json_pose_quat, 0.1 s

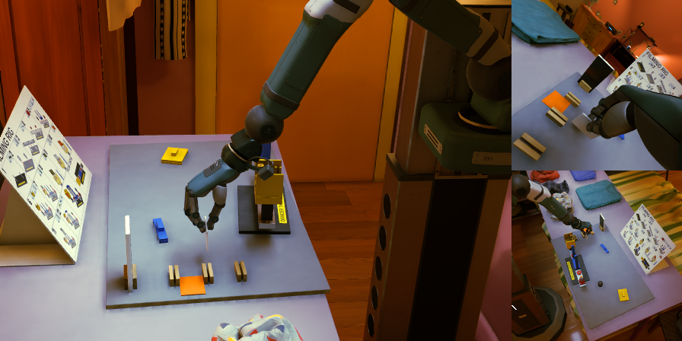R 127 -579 101, 2 0 -100, 6 -100 0, 0, tips 16 41 125, 24 54 125, 6 54 126. Base. Camera 1396 -639 885, -88 11 -46, 10 99 4
{"arm": {"position": [0.127, -0.579, 0.101], "rotation": [0.001, -0.999, -0.031, -0.009], "gripper": 0.000, "thumb": [0.016, 0.041, 0.125], "index": [0.024, 0.054, 0.125], "middle": [0.006, 0.054, 0.126]}, "base": [0.000, 0.000, 0.000]}

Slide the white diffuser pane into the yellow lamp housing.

{"arm": {"position": [0.127, -0.579, 0.109], "thumb": [0.017, 0.053, 0.120], "index": [0.022, 0.048, 0.123], "middle": [0.006, 0.048, 0.123]}}
